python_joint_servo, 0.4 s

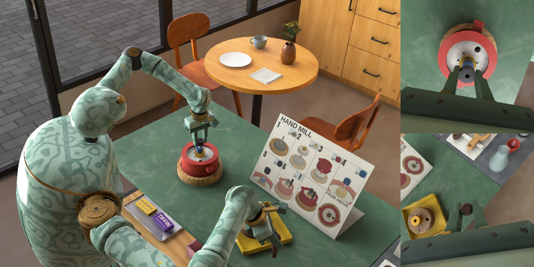R joints 108 64 -88 113 -143 95 33, 579 -339 990, 54 -12 -83, -20 -98 1, 21. L joints 135 42 -134 102 132 -78 171, 524 264 920, 2 0 -100, -98 -22 -2, 30. Torso joints 239. Base. Camera 115 -1107 2034, 23 77 -60, 96 -29 0
right.servo_j([1.880, 1.125, -1.531, 1.971, -2.498, 1.661, 0.574])
right.gripper.move(0.021)
left.servo_j([2.363, 0.737, -2.346, 1.776, 2.308, -1.357, 2.979])
left.gripper.move(0.030)
torso.move(0.239)
base.move(0.000, 0.000, 0.000)

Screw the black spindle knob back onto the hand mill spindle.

right.gripper.move(0.000)
left.servo_j([2.342, 0.737, -2.348, 1.777, 2.283, -1.336, 2.979])
left.gripper.move(0.020)
